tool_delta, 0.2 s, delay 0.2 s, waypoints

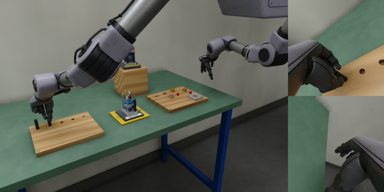R 370 420 1282, 20 97 10, -17 -7 98, 96, tips 15 -12 123, 26 105 124, 5 106 125, -16 106 122, -40 102 103. L -424 454 847, -5 100 5, 63 7 -77, 16, tips 15 -32 124, 22 -63 125, 5 -61 125, -11 -40 66, -27 -38 59. Base. Camera 1365, -1 40 92, 100 3 0

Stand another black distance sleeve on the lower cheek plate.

R500500500500500499500 L500499499500500501489t500494500i500505500m500508500r500500500l500500500 B500500500
